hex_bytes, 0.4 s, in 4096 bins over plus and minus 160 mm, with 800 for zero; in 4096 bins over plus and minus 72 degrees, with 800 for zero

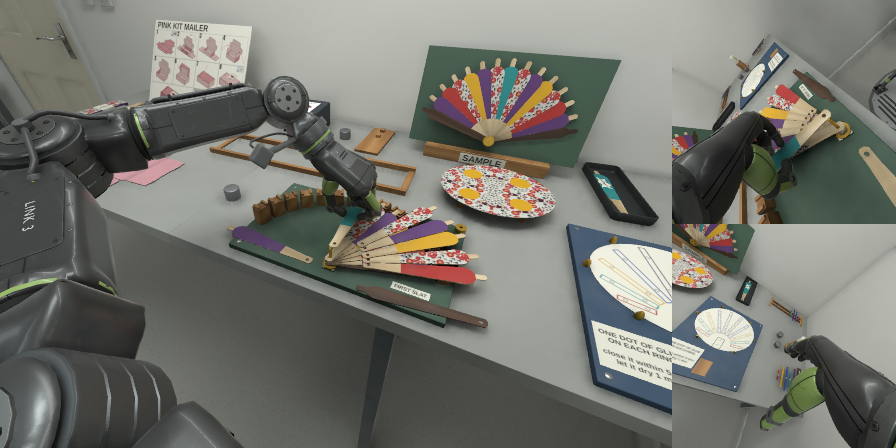R 557 90 34, 0 100 0, 58 0 82, 96, tips 15 -12 123, 21 106 124, 4 106 125, -13 107 122, -28 104 102. L 31 340 425, 11 99 9, -90 6 43, 10, tips 18 -28 107, 18 -63 108, 6 -44 69, -10 -41 62, -21 -40 56. Base. Head 35 40. Camera 1252, 0 64 77, 100 0 0

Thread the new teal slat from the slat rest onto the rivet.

8008008008008008000008008008008008008008008008008008008008008008007FC7F77CC800800800E93800800800800800800800800800800800800800800800800800800800800
